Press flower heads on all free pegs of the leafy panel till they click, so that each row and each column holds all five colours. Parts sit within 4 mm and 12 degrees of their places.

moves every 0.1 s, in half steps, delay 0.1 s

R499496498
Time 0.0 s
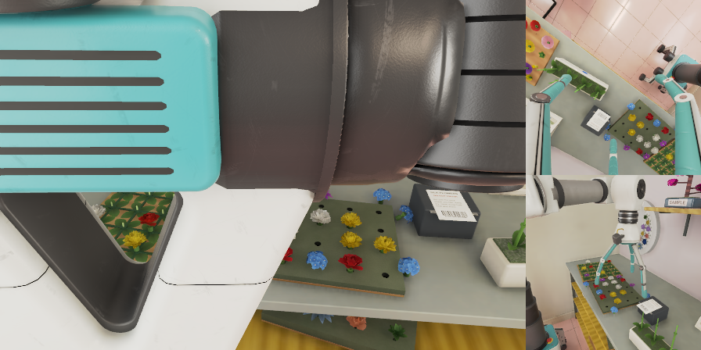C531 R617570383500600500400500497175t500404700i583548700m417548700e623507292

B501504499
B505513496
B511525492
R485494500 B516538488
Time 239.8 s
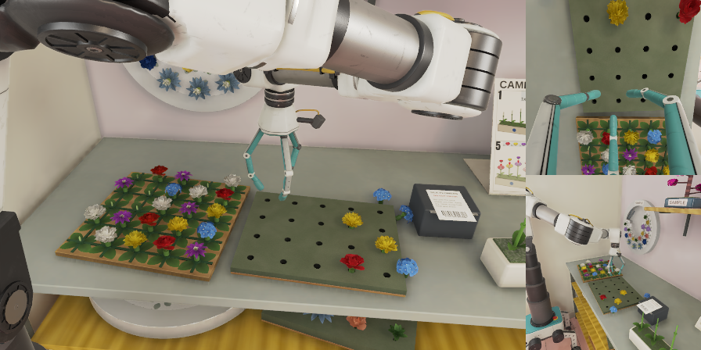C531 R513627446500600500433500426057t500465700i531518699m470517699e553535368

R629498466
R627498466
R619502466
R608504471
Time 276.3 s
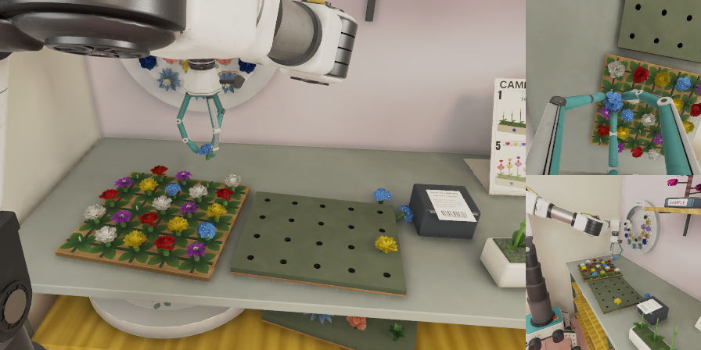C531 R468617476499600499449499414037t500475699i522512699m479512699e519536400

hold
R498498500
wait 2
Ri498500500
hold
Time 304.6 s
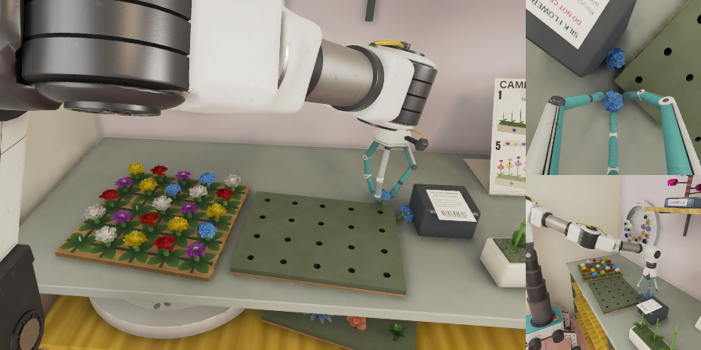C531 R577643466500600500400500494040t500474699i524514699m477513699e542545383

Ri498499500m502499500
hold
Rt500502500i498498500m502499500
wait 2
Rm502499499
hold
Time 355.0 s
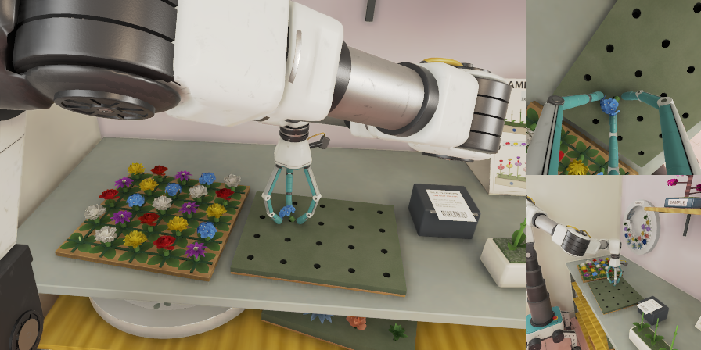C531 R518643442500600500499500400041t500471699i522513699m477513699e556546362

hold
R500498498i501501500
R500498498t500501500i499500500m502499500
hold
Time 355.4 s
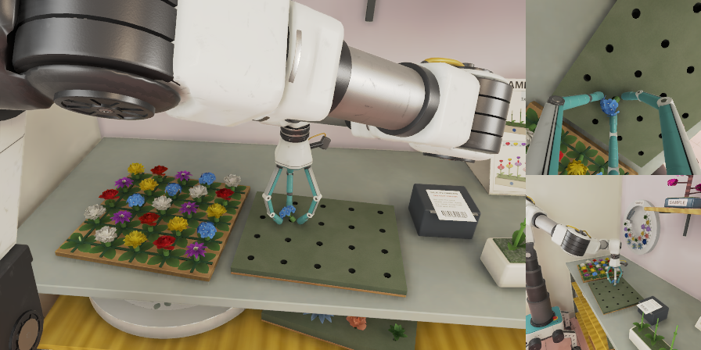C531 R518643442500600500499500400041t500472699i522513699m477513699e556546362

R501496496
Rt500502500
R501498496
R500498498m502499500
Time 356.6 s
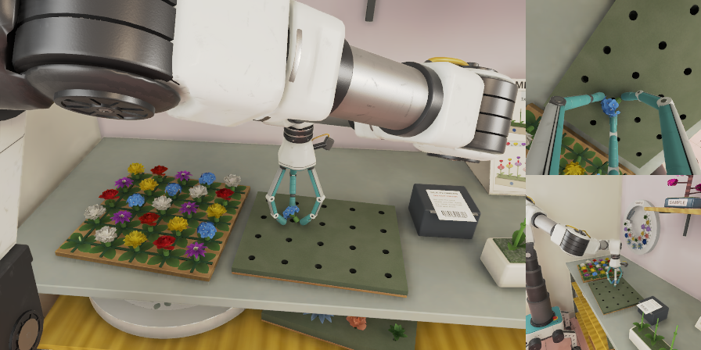C531 R520643441500600500499500400037t500474699i521512699m478512699e557545361

R492496501t500499500i502501500m498501500
Rt500497500i504502500m496502500
Rt500496500i504502500
R498498500
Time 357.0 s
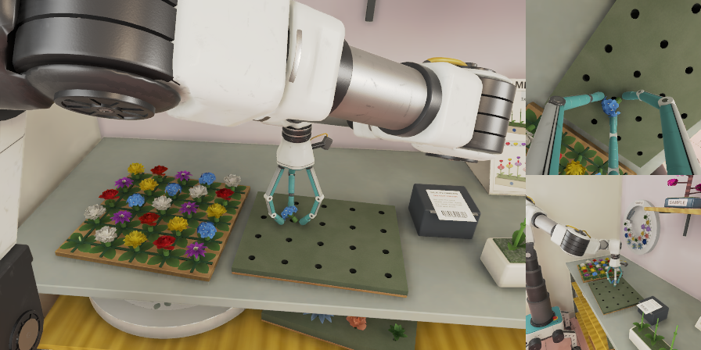C531 R519643442500600500499500400043t500472699i524514699m476514699e557545361

Rt500497500i503502500m498502500
Rm497502500
Rt500498500
Ri502501501m499500501
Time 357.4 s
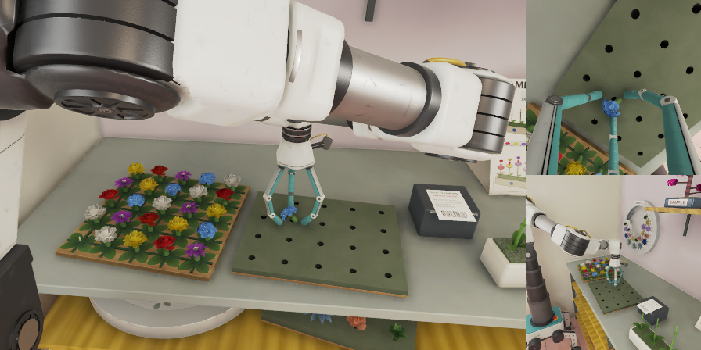C531 R519643442500600500499500400051t500468699i527515699m472516699e557546361

Rt500497500i503502500m498501500
Rm498501500
Ri503502500
Ri501500500
R496494497
R498484498
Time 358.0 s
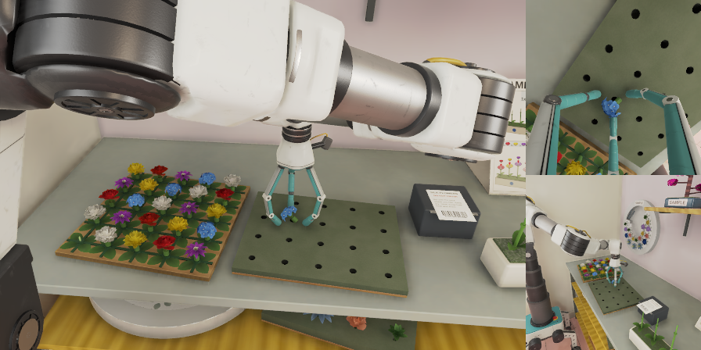C531 R519643442500600500499500400056t500465699i530517699m470517699e557546361

R498468498
R498448498
R498434500
R498436500
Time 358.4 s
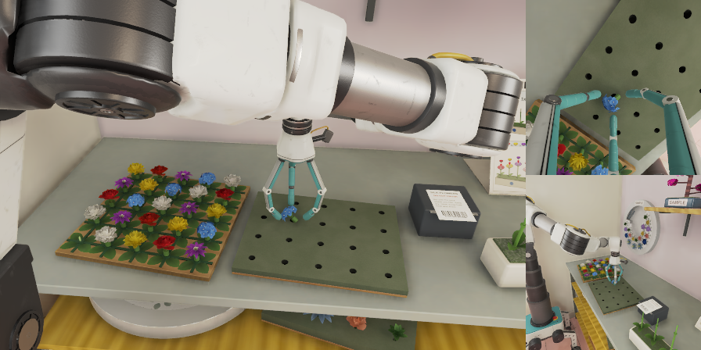C531 R519637442500600500499500400056t500465699i530517699m470517699e558544361

R498450500
R498470498
hold
hold
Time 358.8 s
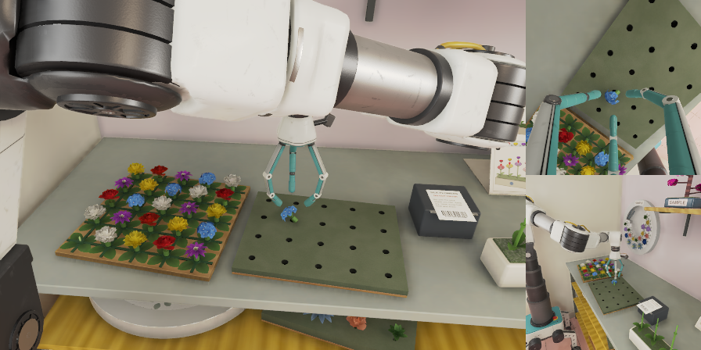C531 R519629442500600500499500400056t500465699i530517699m470517699e559541360

hold
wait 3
R491500503492498487500t500505500i496498500m504498500
R485502506482496473500
R478506511475496464500t500501500i499500500m501500500
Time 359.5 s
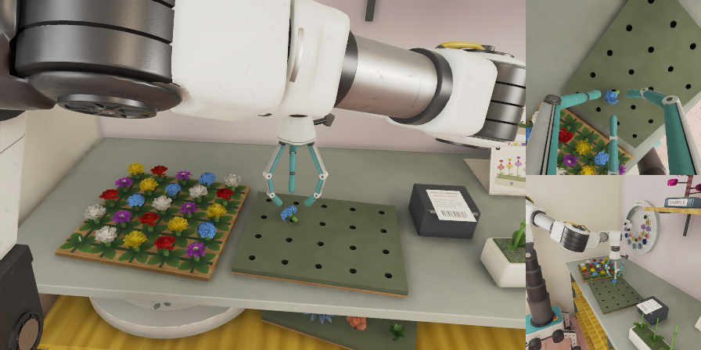C531 R519629442501600499499499400055t500467699i529517699m471517699e558541361

R475508514476496462500t500507498i491495498m508495498
R472512512476496462500t500501500i499500500m501499500
R470514513476494462500t500505499i495497499m505497499
R467518515474494461500t500497501i503502501m497502501e408514591
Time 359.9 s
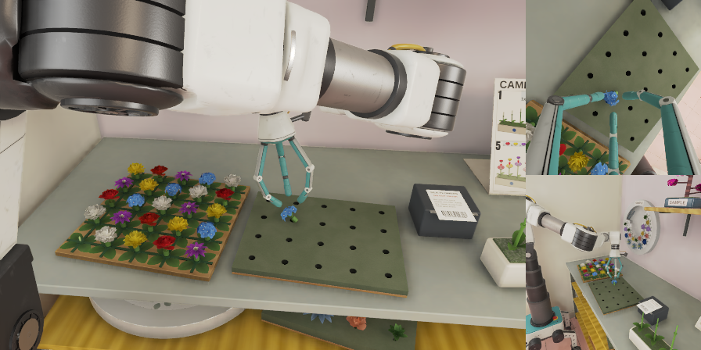C531 R517631443523596485500484401040t500473698i522513698m477513698e547545377

R467518515474494461500e404496592
R470516513476496462500e400482591
R474512512476496462500e396478583
R480510509478496462500e391480576
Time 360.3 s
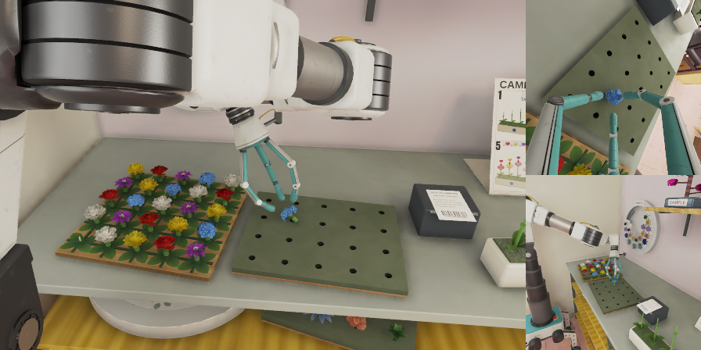C531 R513634445545584471498468405046t500471699i525514699m475515699e530546394

R485506506477494466500e393486564
R491502503486496475500e425492541
hold
hold
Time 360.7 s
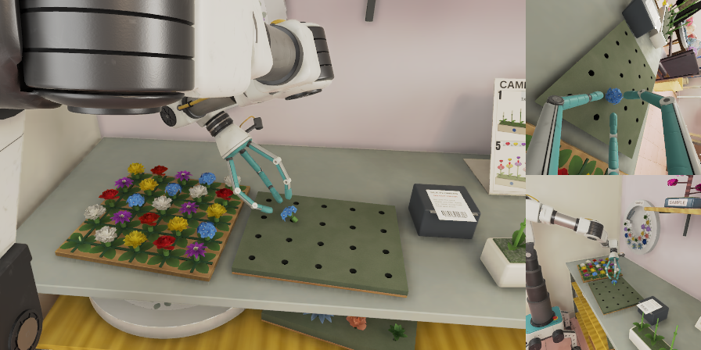C531 R511635446563567461492456411046t500471699i525515699m475515699e511543406

hold
hold
hold
hold
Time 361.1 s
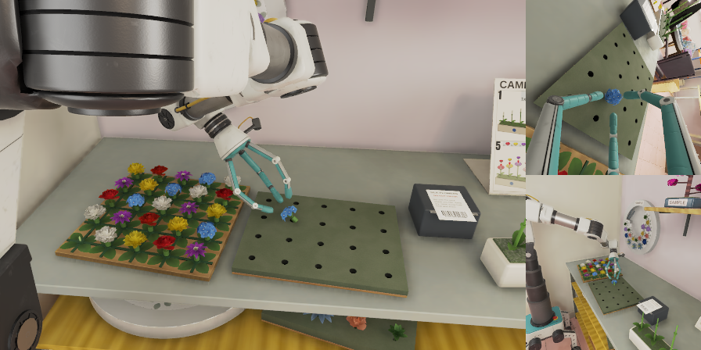C531 R511635446563567461492456410046t500471699i525515699m475515699e511543406

R508506491e500496502
R516516486e504490503
R521522483e506494499
R519520485
R516514486
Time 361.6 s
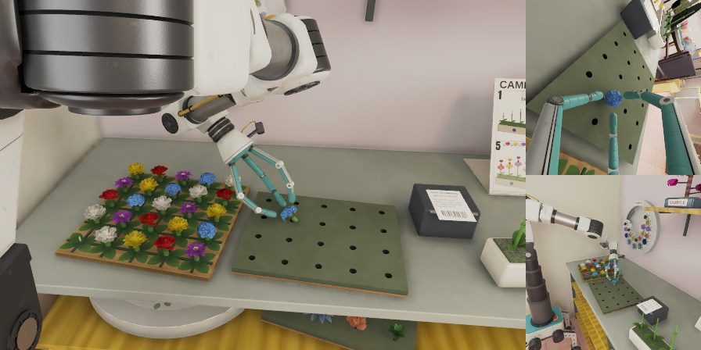C531 R514638444563567461492456410046t500471699i525515699m475515699e512541406

R512510490
R507506493
hold
hold
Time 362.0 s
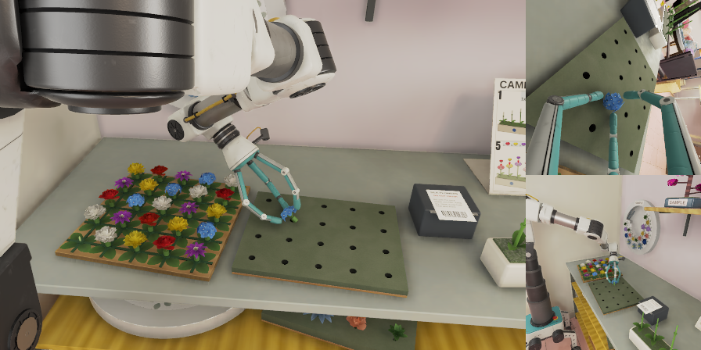C531 R516640443563567462492456410046t500471699i525515699m475515699e513542405

Rt500502500i498499500m502499500
Rt500501500
Rt500501500
Rt500501500i498499500m502499500
hold
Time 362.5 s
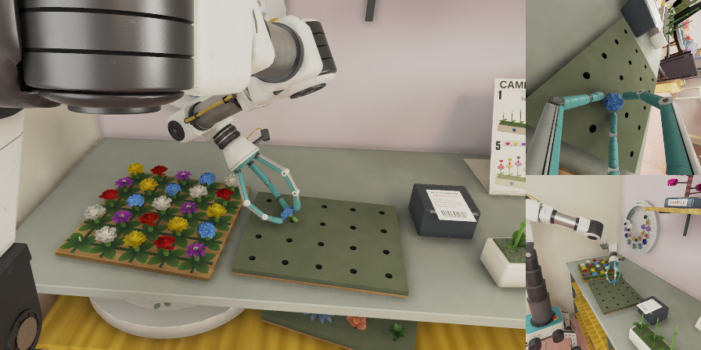C531 R516640443563567462492456410042t500473699i523514699m476514699e513542405

Rt500502500
Ri499499500m501499500
hold
Rt500502500i498499500m502499500
hold
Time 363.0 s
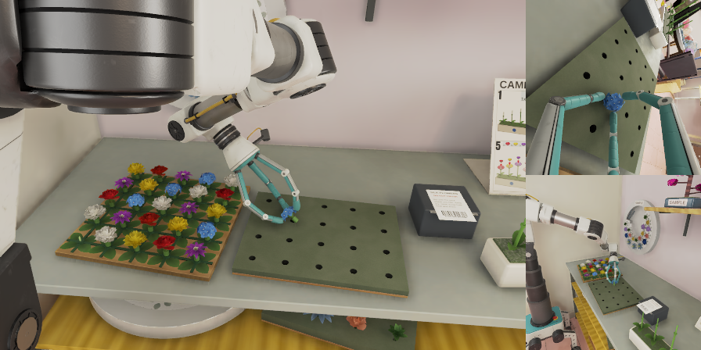C531 R516640443563567462492456410039t500474699i522513699m478513699e513542405

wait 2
R498492498
R498484498
R498472498
R498460498502502502500
R498442498509508508500e542454493
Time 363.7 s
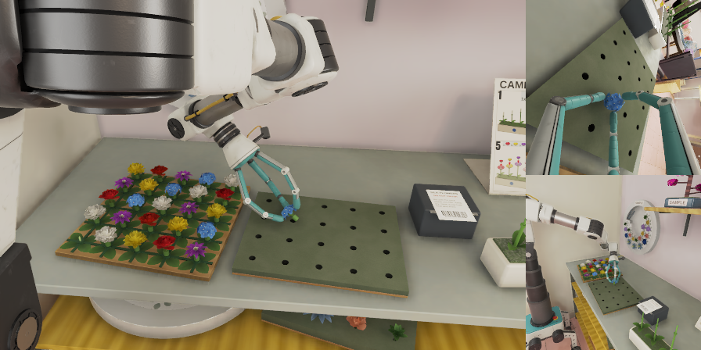C531 R517638443563567462492456410039t500475699i522513699m478513699e514541405

R496422497518518515500e563424486
R477408492525524522500e572412479
R450404486528526525500e569424473
R418424479528526525500e553448474
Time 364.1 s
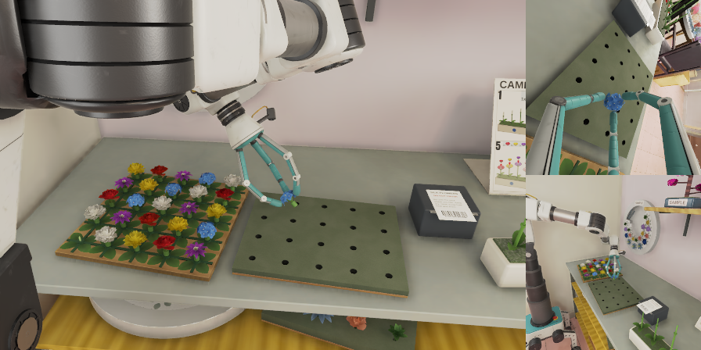C531 R515627443555575464488464407038t500475699i522513699m478513699e524530403

R397448475526526525500e536472479
R385472473526528525500e523488485
R380486475526528525500
R379492472528526525500
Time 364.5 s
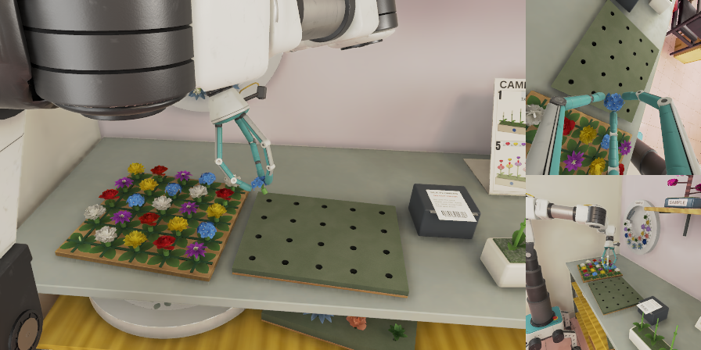C531 R497617439537588471477478405038t500475699i522513699m478513699e532522399

R379496472528526525500
R379496470528526525500
R379496470528526527500
R377496470528526527500
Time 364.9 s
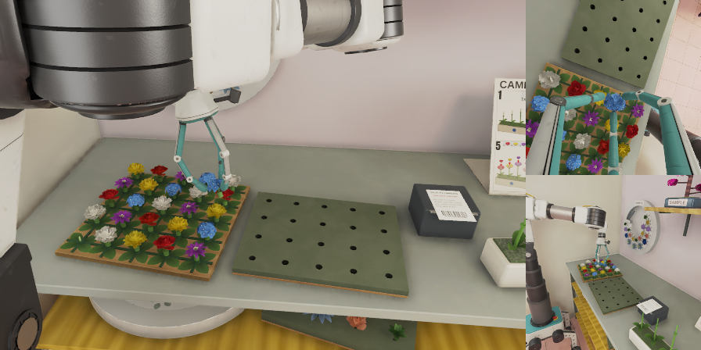C531 R475617436519597483464491407038t500475699i522513699m478513699e534524397

R377498468528526527500m501499499
R377498470528526525500
R377498470526524525500
R377498472518516517500m501499500
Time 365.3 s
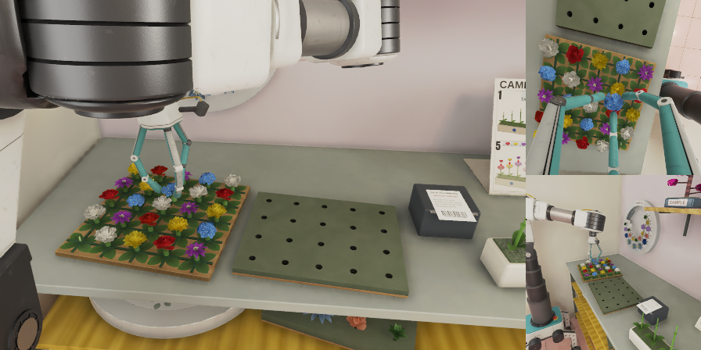C531 R449617431501600502449502414038t500475699i522513699m478513699e532531397

R375498474
R372498475i498498499
R372498477
R382498477
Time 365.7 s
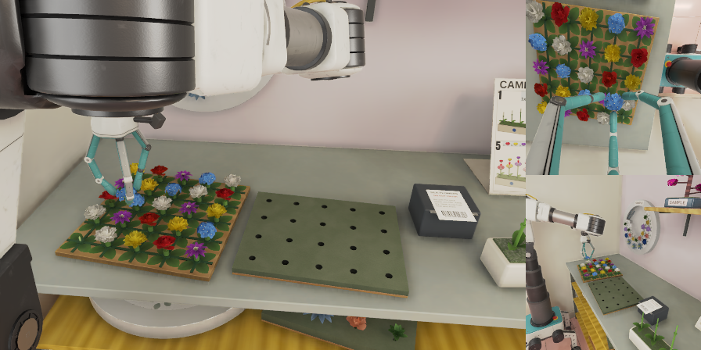C531 R427617427495600507444503417038t500475699i522513699m478513699e516536405

R392498479i499499500
R414498482
R435498486
R459498489
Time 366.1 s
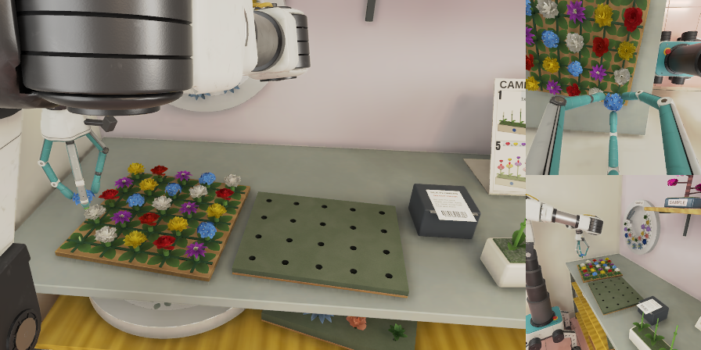C531 R408617424495600507444503417038t500475699i522513699m478513699e501539410

R477498494
hold
hold
hold
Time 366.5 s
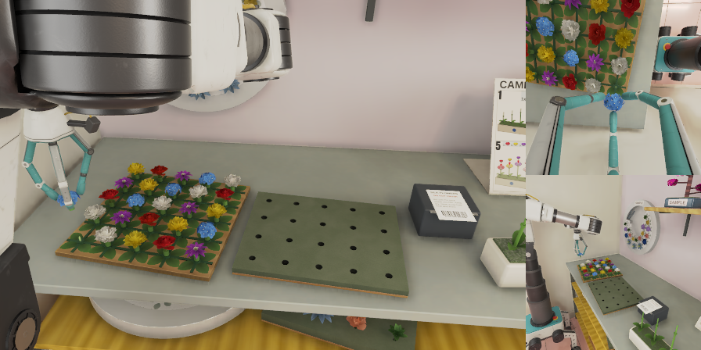C531 R404617423495600507444503417038t500475699i522513699m478513699e499539411

hold
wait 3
R498516498
R498536498
R496562497
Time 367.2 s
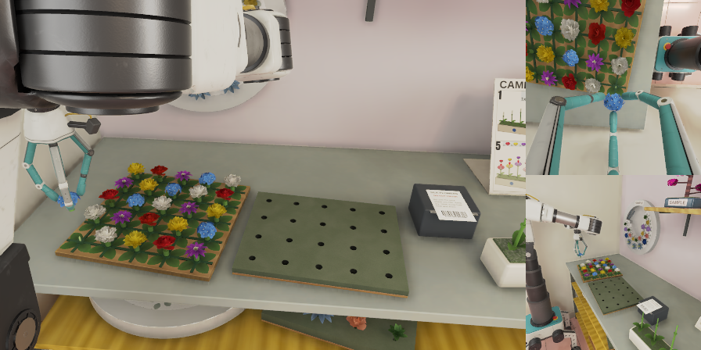C531 R405619423495600507444503417038t500475699i522513699m478513699e499540411

R496574499
R498574498
R498562498m501500500
R498544498
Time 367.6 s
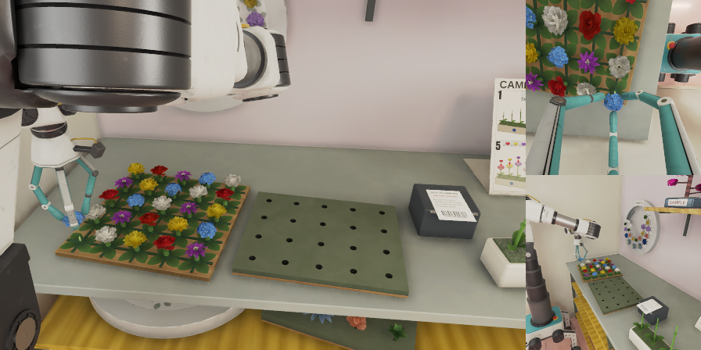C531 R404631423495600507444503417038t500475699i522513699m478513699e498546409

R498528498
R498514498
Rm501499500
Rt500502500i498499500m502499500
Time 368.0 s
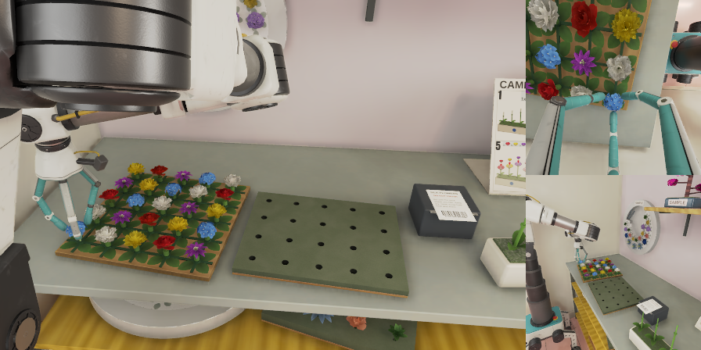C531 R404637423495600507444503417038t500475699i522512699m478513699e498550408

hold
hold
Rt500502499i498499499
hold
hold
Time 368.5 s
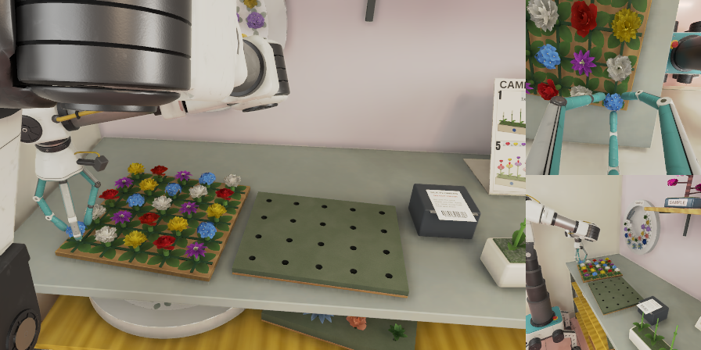C531 R404637423495600507444503417037t500475699i522512699m478513699e498550408

hold
R498504500t500501500
R498508500i499500500m501500500
Rt500499500i501500500m499500500
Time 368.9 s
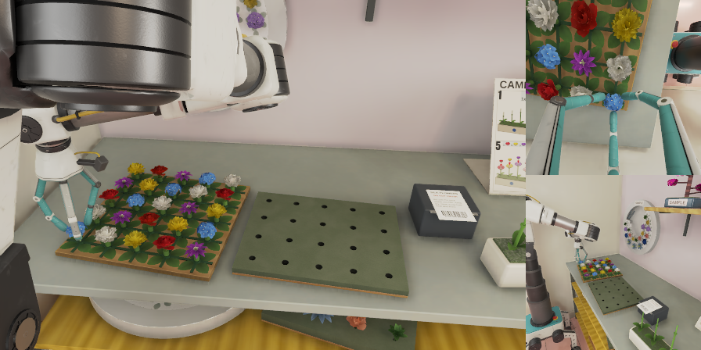C531 R404637423495600507444503417037t500475699i521512699m478513699e498550408

Rt500499500i502501500m499501500
R498500498t500498500i502501500m498501500
Rt500498500i502501500m498501500
hold
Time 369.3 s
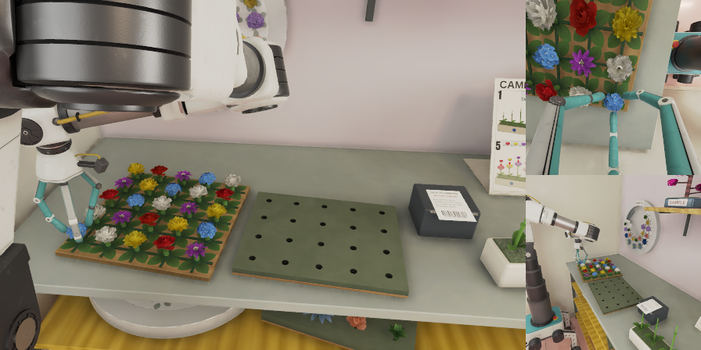C531 R404638423495600507444503417041t500473699i523513699m477514700e497550407

R498496498t500499500
R498486500493500495500t500499500
R496476501487500490500t500502500i498499500m503498500
R493468503487500490500t500508500i493496500m507495500
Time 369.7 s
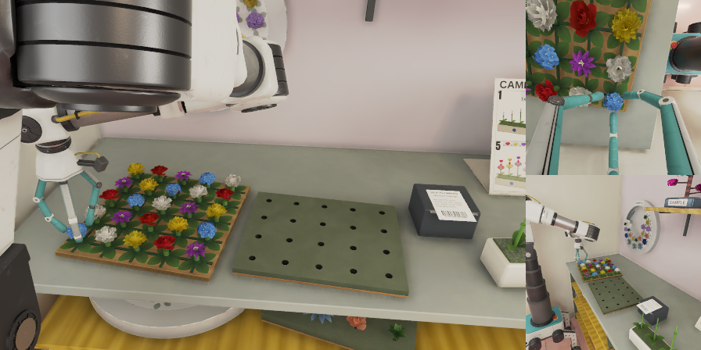C531 R405636423497600504444502417043t500472699i524514699m476514700e496549408

R494470501t500511500i490494500m511494500
R498478500t500511500i490494500m511494500
Rt500503499i495497498m505497498
Rt500514495i482490493m518489492
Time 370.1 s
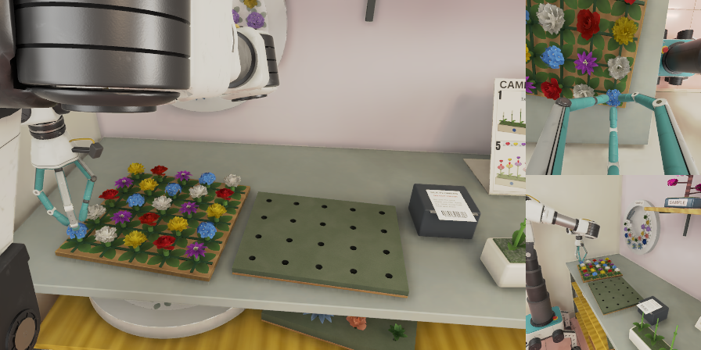C531 R404633423500600500444500417018t500484699i514508699m487507700e494546410

R498500498t500503500i498499500m501499500
R498504498t500508498i490494497m511494497
R498506498t500495503i505503504m494504504
R498510498t500502500i497498500m503499500
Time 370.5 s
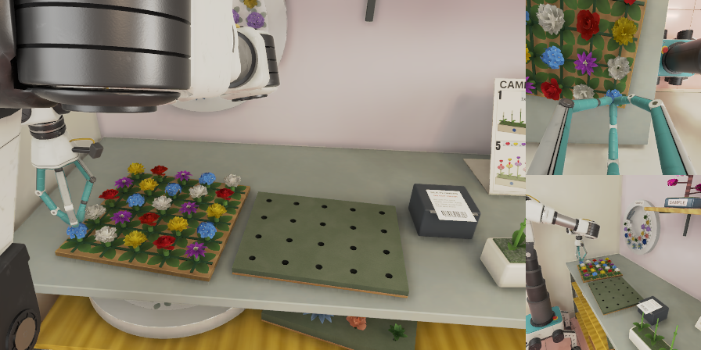C531 R404633423500600500444500417000t500492697i506503697m495502697e494546410

R498512500t500496502i505504502m494504502
R498514498i505503502
R498514498i507505503m495503502
Ri508505503m495503502
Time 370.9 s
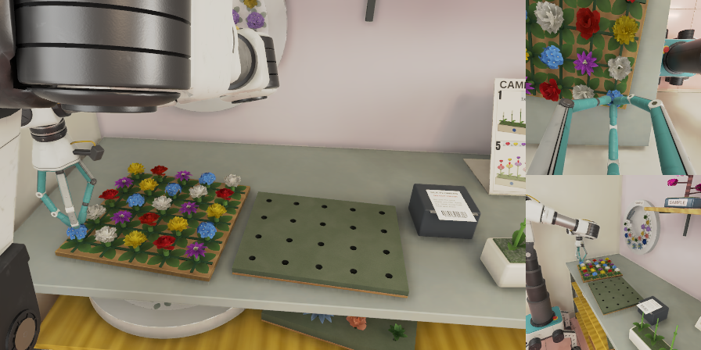C531 R404634423500600501444500417005t500488699i506503697m493504698e494547410

Ri509506504m494504502
Ri510506505m494504503
Ri510507505m493504503
Ri511507506m493504504
R499510496t500497500i515510506m489506504
R499498496t500491500i522514505m483510503
R501482494t500486500i530518504m476514502e505484505
